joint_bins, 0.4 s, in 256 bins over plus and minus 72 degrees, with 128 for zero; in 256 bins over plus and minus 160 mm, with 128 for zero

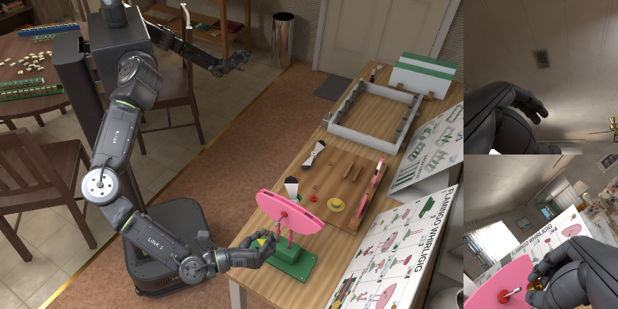R joints -55 45 41 74 12 48 130, 275 -633 217, 86 51 -7, 52 -84 16, 8, tips 13 27 104, 20 47 106, 5 48 105, -9 36 47, -18 35 43. L joints 36 46 -70 67 32 73 64, 519 182 221, 22 -97 0, -44 -10 -89, 36, tips 13 -15 105, 20 -64 106, 5 -64 106, -8 -34 55, -18 -33 50. Torso joints 827. Base. Camera 62 -1070 981, 21 69 -70, 94 -33 -4

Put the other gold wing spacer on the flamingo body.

128 128 128 128 128 128 128 0 128 128 128 128 127 128 129 128 129 128 128 128 128 128 128 128 128 128 128 128 128 128 115 128 128 128 128 128 128 128 128 128 128 128 128 128 128 128 128 128 128 128
